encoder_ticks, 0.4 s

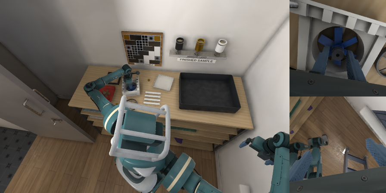R joints -2 116 17 99 118 -99 16, 362 -441 283, 0 0 -100, 0 -100 0, 110. L joints 37 86 -39 101 -94 88 152, 380 486 57, 0 1 -100, -67 -74 -1, 34. Torso joints 379. Base. Camera -67 -175 1055, 37 41 -84, 66 -75 -7
2025,3363,2247,3178,3391,916,2232,110,2466,3022,1603,3198,976,3054,3774,34,379,0,0,2048

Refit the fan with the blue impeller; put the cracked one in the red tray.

2025,3363,2247,3178,3391,916,2232,110,2464,3022,1606,3198,975,3056,3922,0,379,0,0,2048
